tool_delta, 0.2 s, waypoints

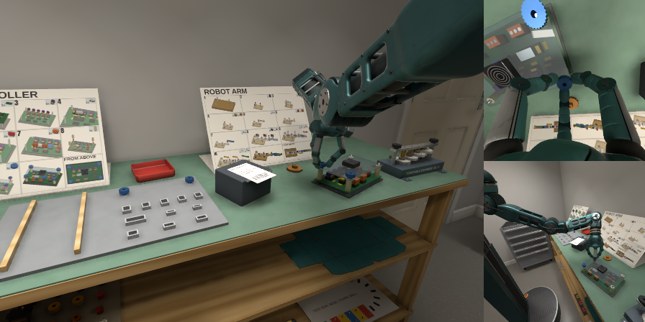R 253 293 761, 0 100 0, -98 0 18, 22, tips 0 -20 152, 18 10 152, -15 9 152. Base. Camera 365, 1 36 93, 100 -3 0

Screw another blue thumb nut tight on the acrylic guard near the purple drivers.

R500500500500500498502t500498500i502501500m500500499 B500500500
